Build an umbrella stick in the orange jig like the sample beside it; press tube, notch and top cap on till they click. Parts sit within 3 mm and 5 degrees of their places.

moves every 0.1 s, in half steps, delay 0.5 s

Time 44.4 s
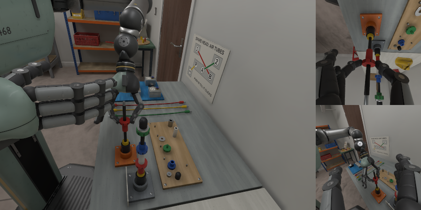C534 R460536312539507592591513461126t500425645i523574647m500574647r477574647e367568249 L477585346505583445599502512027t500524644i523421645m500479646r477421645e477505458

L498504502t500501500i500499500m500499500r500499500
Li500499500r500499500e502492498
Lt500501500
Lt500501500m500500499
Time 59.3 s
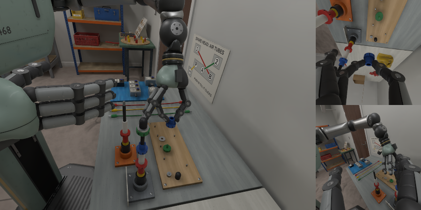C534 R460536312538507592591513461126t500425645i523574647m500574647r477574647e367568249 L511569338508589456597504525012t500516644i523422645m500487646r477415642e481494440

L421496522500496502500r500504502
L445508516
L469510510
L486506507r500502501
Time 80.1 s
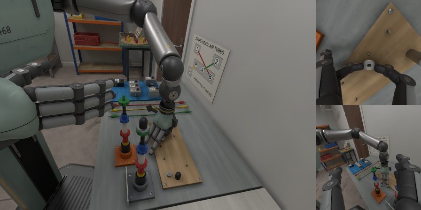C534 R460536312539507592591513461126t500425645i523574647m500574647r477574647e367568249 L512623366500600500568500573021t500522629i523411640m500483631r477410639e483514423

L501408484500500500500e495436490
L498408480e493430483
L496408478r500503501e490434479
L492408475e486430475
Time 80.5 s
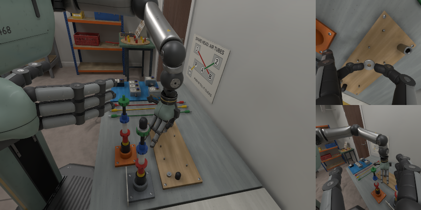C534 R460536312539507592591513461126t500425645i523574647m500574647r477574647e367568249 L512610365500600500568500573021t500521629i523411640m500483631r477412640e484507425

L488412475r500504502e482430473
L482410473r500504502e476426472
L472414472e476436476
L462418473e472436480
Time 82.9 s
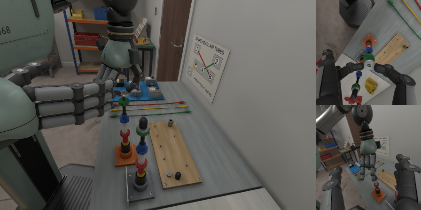C534 R460536312539507592591513461126t500425645i523574647m500574647r477574647e367568249 L477559344500600499568501573021t500521629i523412640m500483631r477422645e473465416

Lt500498499m500503499e498496498
Lt500501500m500499500
hold
Lt500502500
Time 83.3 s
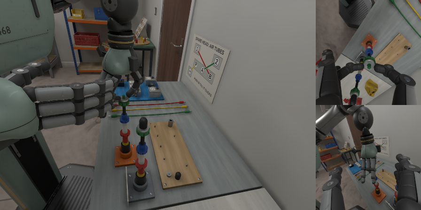C534 R460536312539507592591513461126t500425645i523574647m500574647r477574647e367568249 L477563344500600499568501573020t500521629i523412640m500483631r477422645e474467415

Lt500502500m500498500
Lt500504500m500496500
Lt500506500i500496498m500493500r500492496
Lt500504500i500491494r500486492
Lt500502500i500489492r500485491
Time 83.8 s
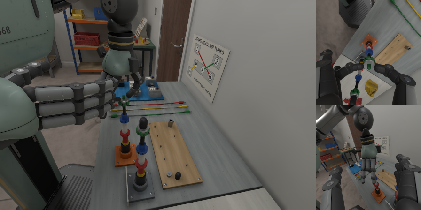C534 R460536312539507592591513461126t500425645i523574647m500574647r477574647e367568249 L477564344500600499568501573022t500522629i523411640m500482631r477422645e474467415

Li500491493r500487491
Li500494495r500488491
L498496502r500491493
L498482502i500498498
L498468502
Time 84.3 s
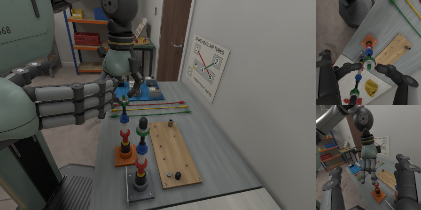C534 R460536312539507592591513461126t500425645i523574647m500574647r477574647e367568249 L477564344500600499568501573032t500527629i523408638m500477631r477415642e474467415

L498462504i500499499
L498466504i500497497r500499499
L498478502i500497497
hold
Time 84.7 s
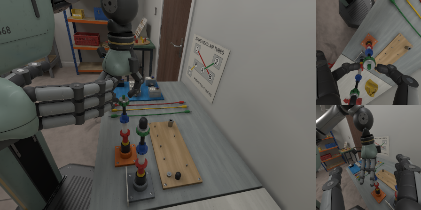C534 R460536312539507592591513461126t500425645i523574647m500574647r477574647e367568249 L477564344500600499568501573034t500527629i523399631m500475631r477400632e474467415

Li500497497
hold
L498498504
L507494514498498498500
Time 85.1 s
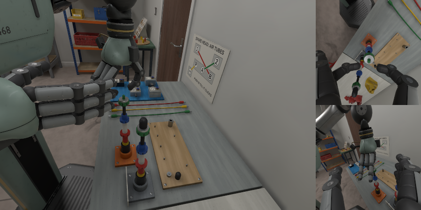C534 R460536312539507592591513461126t500425645i523574647m500574647r477574647e367568249 L477557344500600499568501573034t500527629i523400631m500475631r477398630e472463416

L522492524496496496500t500498500i500498498m500501500
L549498532496494494500m500503499r500501501
L573506533493490490500m500501500r500499500e505506536
L588520527491488489500m500503499r500501500e508514531
L592532519489486489500i500496496m500499500r500500499e514526523
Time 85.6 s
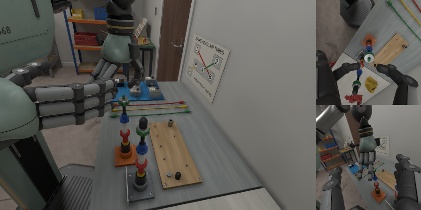C534 R460536312539507592591513461126t500425645i523574647m500574647r477574647e367568249 L477556344500600499568501573034t500527629i523400631m500475631r477398629e472463416

L587544507491486489500
L580554498491486489500m500499500r500498498
L571564485489486487500r500498498
L562572473489486487500
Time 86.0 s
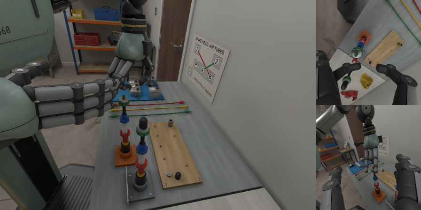C534 R460536312539507592591513461126t500425645i523574647m500574647r477574647e367568249 L487556350504600495564501577031t500526629i523400632m500477630r477397629e473463424

L553578462491488487500
L543576453491488489500r500498498e514556453
L530580446491488489500r500495496e512562443
L521580438491490489500e507564439
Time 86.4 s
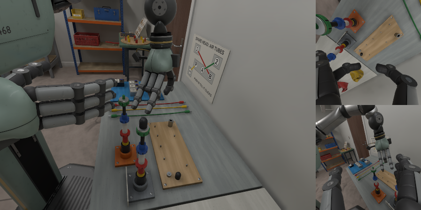C534 R460536312539507592591513461126t500425645i523574647m500574647r477574647e367568249 L507565352513599490556501583031t500525629i523400632m500476630r477401633e476471426

L511580435491490491500
L505582435491490493500
L500578446493494492500r500498498
L497576456496496494500
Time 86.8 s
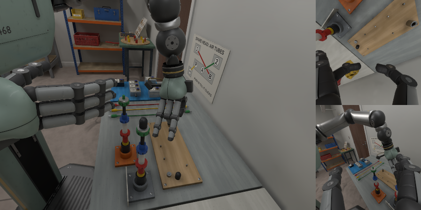C534 R460536312539507592591513461126t500425645i523574647m500574647r477574647e367568249 L520582344522596485548503588031t500525629i523400632m500476630r477403634e481483419

L496558472
L495538488498498498500r500497498
L496518498
Lr500498498
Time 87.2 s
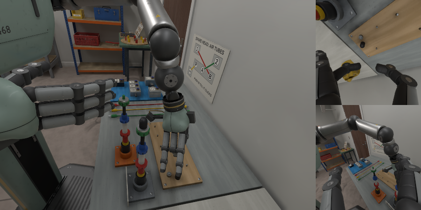C534 R460536312539507592591513461126t500425645i523574647m500574647r477574647e367567249 L524600330530594482541504591031t500525629i523400632m500476630r477399631e481498406

hold
hold
hold
hold
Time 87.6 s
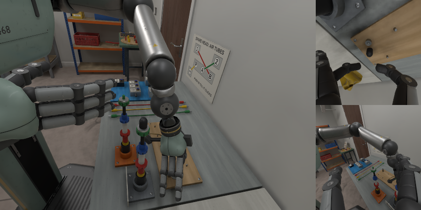C534 R460536312539507592591513461126t500425645i523574647m500574647r477574647e367568249 L524613323533593481539505592031t500525629i523400632m500476630r477399631e479509398

hold
L498496502
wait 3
L498510502i500497497e497506490
L500524502t500496499i500498498m500506498r500502502
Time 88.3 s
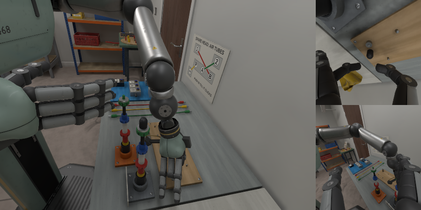C534 R460536312539507592591513461126t500425645i523574647m500574647r477574647e367568249 L524614323533592481539505592031t500525629i523400632m500476630r477397629e479509399

L500530502t500499500i500497497m500501500r500501500
L500526502t500497499i500497497m500503499r500501501e496534500
L498522504t500492497i500499499m500511496r500504503e498534498
L498516504t500498500i500496497m500502501r500499499e498522496
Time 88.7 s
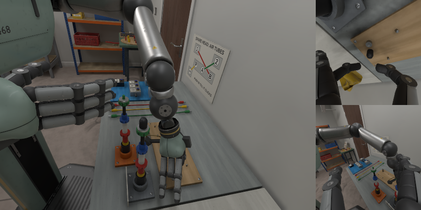C534 R460536312539507592591513461126t500425645i523574647m500574647r477574647e367568249 L524614323533592481539505592031t500525629i523400632m500476630r477397629e480509399

L498506502t500497501m500503502
Lt500498502m500502503
Lt500497501
Lt500496500m500505500
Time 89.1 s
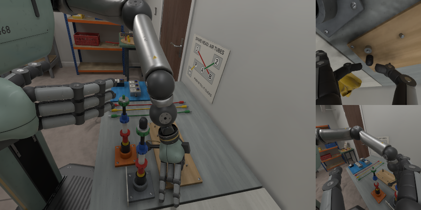C534 R460536312539507592591513461126t500425645i523574647m500574647r477574647e367568249 L525620323533593481539505592026t500523628i523401633m500479629r477398630e479514397

Lt500497498m500506497r500500501
Lt500490494i500504503m500516490r500503503
Lt500484490i500506505m500524482r500506505
Lt500483489i500506505m500526481r500506505
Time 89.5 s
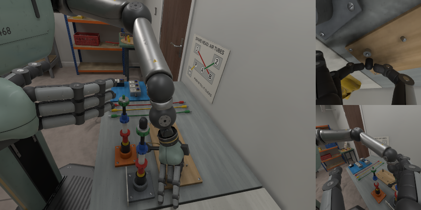C534 R460536312539507592591513461126t500425645i523574647m500574647r477574647e367568249 L524622323533592481539505592016t500519629i523398630m500485631r477398629e479516398

L498496502t500482488i500506505m500527480r500506505
L498482502i500506505r500506505
L498464502i500507505r500507505
L498442502i500507504r500507505
L498428504i500504503r500507504
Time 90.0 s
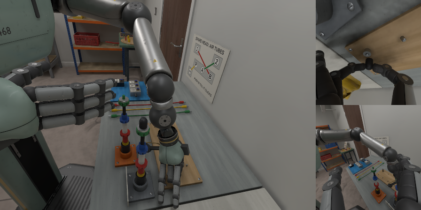C534 R460536312539507592591513461126t500425645i523574647m500574647r477574647e367568249 L525622323533592481539505592013t500517629i523401632m500487630r477400631e479516398

L498410504i500505503r500506504
L498398506i500505503r500505503e503432514
L499392508i500502501r500505502
L499390512i500502501r500502501
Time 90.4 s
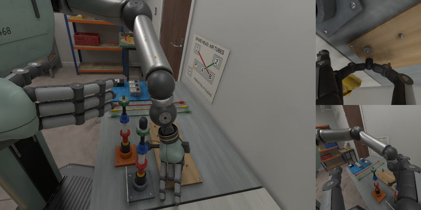C534 R460536312539507592591513461126t500425645i523574647m500574647r477574647e367568249 L525618323533592481539505592012t500517629i523407638m500487630r477407637e479514399

L495394514502502500500i500502501r500502501
L493394515r500504502
L489394515i500502501r500503501
L485396519500502500500e488436523
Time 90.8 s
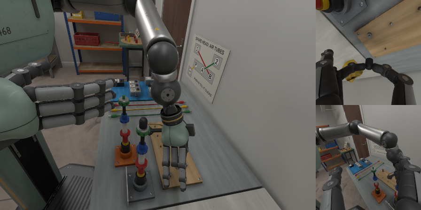C534 R460536312539507592591513461126t500425645i523574647m500574647r477574647e367568249 L525600324533592481539505592012t500517629i523414642m500487630r477414642e481502403

L476400522500504500500i500502501r500502501
L464402527500506500500
L444416530500510500500
L426434534502514500500
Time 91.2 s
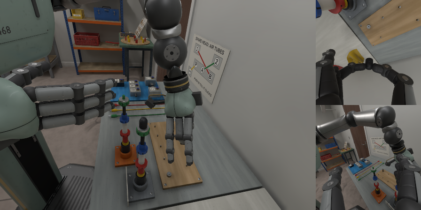C534 R460536312539507592591513461126t500425645i523574647m500574647r477574647e367568249 L524576326533592481540505592012t500517629i523417643m500487630r477418644e480488408

L412460535502518502500e488468547
L402482534500520502500e490478547
L398504532500520502500
L400520532502522500500
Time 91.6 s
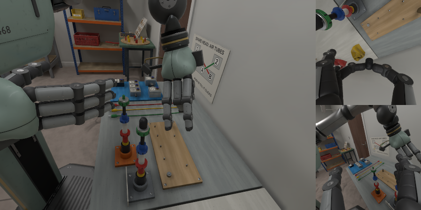C534 R460536312539507592591513461126t500425645i523574647m500574647r477574647e367568249 L519554330533592480542505591012t500517629i523418644m500487630r477421645e477474415

L408532529502522500500
L420536524500518502500
L445532516500512502500
L467526511500508502500
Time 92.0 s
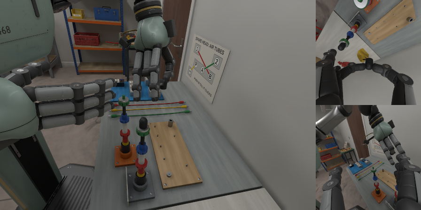C534 R460536312538507592591513461126t500425645i523574647m500574647r477574647e367568249 L501545337530592476553505585012t500517629i523419644m500487630r477422645e474467427

L486514505
L494504504
hold
hold
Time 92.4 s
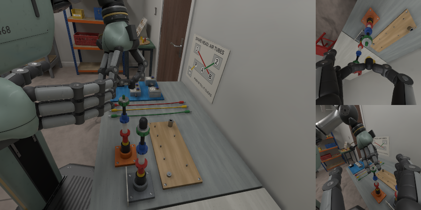C534 R460536312539507592591513461126t500425645i523574647m500574647r477574647e367568249 L481551343526592473566504575012t500517629i523419644m500487630r477422645e475468433

L498506502502500498500e499496492
L498516500504500498500e501496482
L498518500504500498500e503504484
L498516502
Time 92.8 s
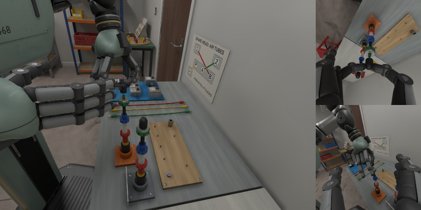C534 R460536312539507592591513461126t500425645i523574647m500574647r477574647e367568249 L477554344524593472568504573012t500517629i523419644m500487630r477422645e476471433

L498516502
L498518504
L498520504
L496524504
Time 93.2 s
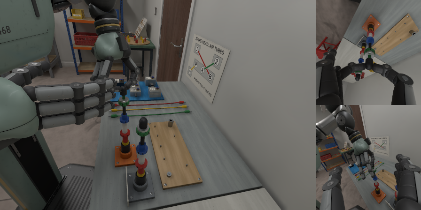C534 R460536312539507592591513461126t500425645i523574647m500574647r477574647e367568249 L477557344525593474568502573012t500517629i523419644m500487630r477422645e476470432

L496530502t500482488i500501500m500527482
L498534504
L500532504
Lt500482490i500503501
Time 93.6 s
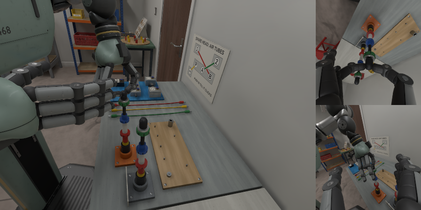C534 R460535312539507592591513461126t500425645i523574647m500574647r477574647e367568249 L477560344526593474568502573013t500517629i523419644m500487630r477422645e477472430

L496518504
L496504504
L498492504
L498482504
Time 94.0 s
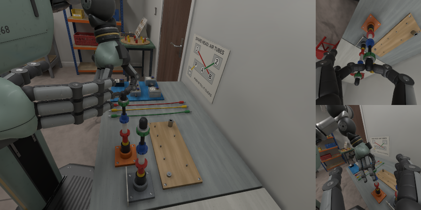C534 R460536312539507592591513461126t500425645i523574647m500574647r477574647e367568249 L477561344527593473568502573014t500518627i523420644m500486628r477422645e477473430

L496484504t500481488m500527480
hold
L496496502
hold
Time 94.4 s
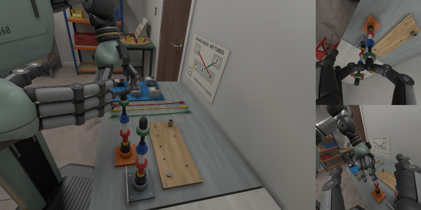C534 R461536312539507592591513461126t500425645i523574647m500574647r477574647e367568249 L477561344526593474568502573013t500518628i523422645m500487629r477422645e477473430

hold
hold
hold
hold
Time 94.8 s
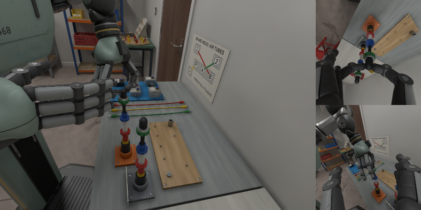C534 R460535312539507592591513461126t500425645i523574647m500574647r477574647e367568249 L477559344526593474568502573012t500517629i523422645m500487631r477422645e476472431

hold
hold
hold
hold
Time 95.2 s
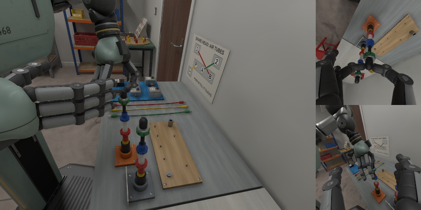C534 R460536312539507592591513461126t500425645i523574647m500574647r477574647e367568249 L477559344526593474568502573012t500517629i523422645m500487631r477422645e476472431

hold
Lt500482488m500528478
hold
L498502502
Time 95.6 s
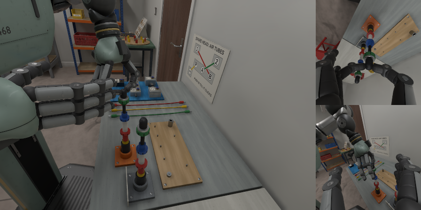C534 R460536312539507592591513461126t500425645i523574647m500574647r477574647e367568249 L477558344526593474568502573012t500517629i523422645m500487631r477422645e476472431

L498506502t500484490m500525482
L498506502t500493497m500512494
L498502502t500501500m500501500
Lm500499500
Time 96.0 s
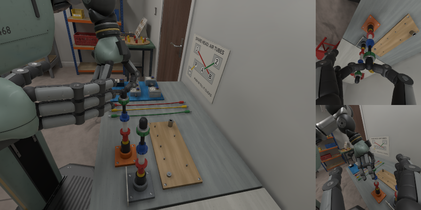C534 R460536312539507592591513461126t500425645i523574647m500574647r477574647e367568249 L477558344526593474568502573012t500517629i523422645m500487631r477422645e476472431

Lm500499500
L494486506
L489468513t500501500m500499500e489476513
L478444522t500505500i500495498m500495500r500496498e480460524
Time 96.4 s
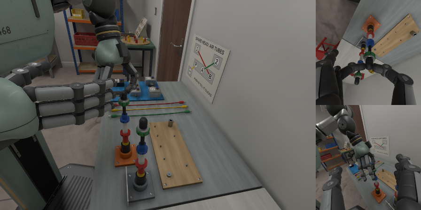C534 R460536312539507592591513461126t500425645i523574647m500574647r477574647e367568249 L477560344526593474568502573012t500517629i523422645m500487631r477422645e477472430

L466426531t500507500i500487493m500491500r500486492e468442533
L463416535t500510501i500486492m500489500r500483489e453426542
L461418535t500511500i500487492m500488500r500484489e451434544
L468432531t500512502i500488491m500488501r500488491
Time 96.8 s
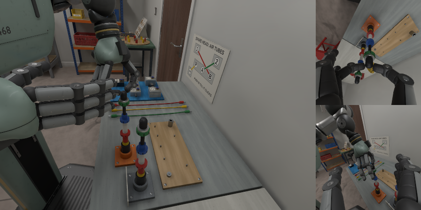C534 R460536312539507592591513461126t500425645i523574647m500574647r477574647e367568249 L476558344526593474568502573015t500518629i523422645m500486631r477422645e477472431

L480456522t500512507i500490492m500488506
L491476513t500512511i500492494m500488510r500495496
L496492504t500512513m500489513
Lt500512510m500489510r500498498
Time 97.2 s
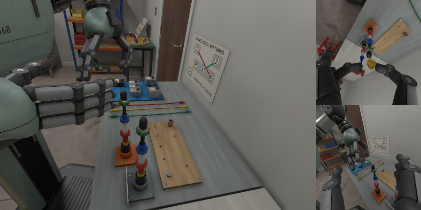C534 R460536312538507592591513461126t500425645i523574647m500574647r477574647e367568249 L470542351526593473568502573031t500526630i523411639m500477631r477409638e469459438

Lt500512506m500490506
Lt500512502m500490502
Lt500511500m500490500
Lt500511499m500489500
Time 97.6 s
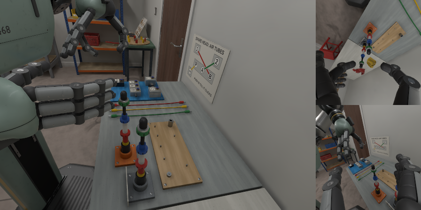C534 R460536312539507592591513461126t500425645i523574647m500574647r477574647e367568249 L466533354526593474568502573060t500539637i523398630m500461639r477399630e463453444

L498500504t500511499m500488500
Lt500511500m500488500
L496500502t500512500m500489500
Lm500490500
